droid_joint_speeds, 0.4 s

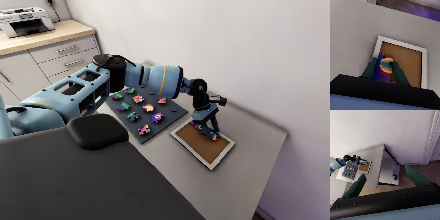R joints 42 65 43 131 106 -100 -148, 360 -377 356, 62 46 -63, 31 -89 -34, 110. L joints 107 42 -100 83 -60 54 -66, 557 150 25, -3 -60 -80, -100 4 0, 45. Torso joints 414. Base. Head 44 45. Camera 169 57 503, 51 49 -71, 70 -72 0

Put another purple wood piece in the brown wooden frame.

[0.00, 0.00, 0.00, 0.00, 0.00, 0.00, 0.00, 0.00, 0.00, 0.00, 0.00, 0.00, 0.00, 0.00, 0.00, 0.45, 0.000, 0.000, 0.000, 0.000, 0.00, 0.00]
